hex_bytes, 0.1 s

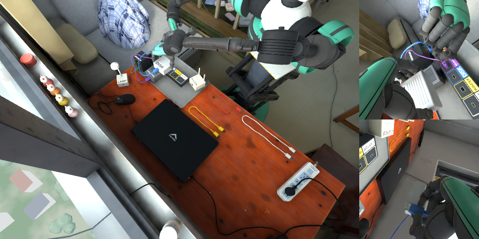R -96 684 700, -65 42 -63, 69 -3 -72, 5, tips 18 33 107, 19 60 108, 6 45 63, -10 43 55, -22 42 51. L -86 683 613, 0 100 -2, 70 -1 -72, 69, tips 14 -10 124, 21 -93 125, 4 -94 125, -12 -94 121, -28 -89 109. Base. Camera 878, -3 91 41, 100 3 0

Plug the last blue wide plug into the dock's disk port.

8A67F48467F28007FAFFF8008008008008008008008008008008008008008008008077E98E0800800800703800800800800800800800800800800800800800800800800800800
